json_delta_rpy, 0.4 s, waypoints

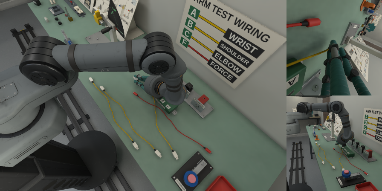R 523 0 46, 2 83 -55, -86 29 41, 19. Base. Camera 226 -370 706, 33 36 -87, 75 -66 1

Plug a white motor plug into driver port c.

{"arm": {"position": {"x": 2.5, "y": -28.4, "z": 28.2}, "rotation": {"roll": -15.9, "pitch": -11.3, "yaw": 15.2}, "grip": 0.00}, "base": {"forward": 0.1, "left": 0.2, "turn_left": 0.0}}
